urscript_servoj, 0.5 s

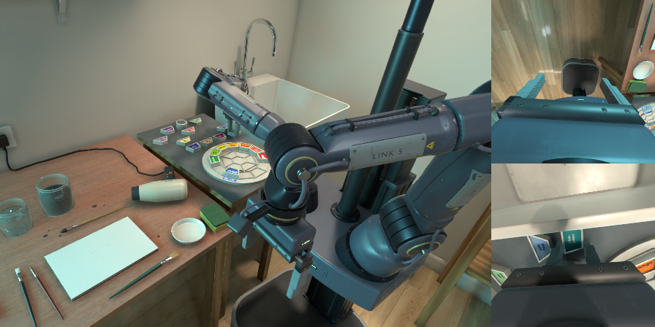R joints 71 55 -74 79 69 71 27, -91 -683 19, 0 -1 -100, -12 99 0, 38. L joints -26 18 -3 92 -18 78 27, 427 126 279, 0 0 -100, 0 -100 0, 110. Torso joints 457. Base. Camera 715 363 720, -55 -63 -55, -79 60 10
servoj([1.2312, 0.9570, -1.2865, 1.3737, 1.2036, 1.2452, 0.4778]) # right
rq_move(167) # right
servoj([-0.4498, 0.3184, -0.0596, 1.6069, -0.3097, 1.3650, 0.4777]) # left
rq_move(0) # left
set_torso([0.457])
set_base([0.000, 0.000, 0.0000])

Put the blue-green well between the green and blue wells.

servoj([1.1426, 0.8887, -1.3391, 1.4646, 1.1557, 1.2495, 0.3571]) # right
rq_move(181) # right
